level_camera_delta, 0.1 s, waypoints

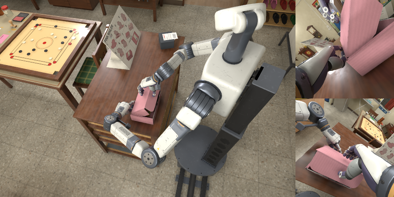R -66 981 654, -2 99 -14, -97 1 25, 57, tips 13 9 124, 21 81 125, 4 81 125, -12 81 122, -28 83 109. L -192 1118 628, 17 91 39, -38 42 -82, 0, tips 33 -78 95, 28 -109 121, 5 -40 64, -10 -37 59, -22 -38 54. Base. Camera 1965, -5 84 54, 100 7 0

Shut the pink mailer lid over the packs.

R506522497515500514486t504507501i500501500m500500500r500500500l500500500 L500500500500499500500t500501501i500499500m500500500r500500500l500501501 B500501500
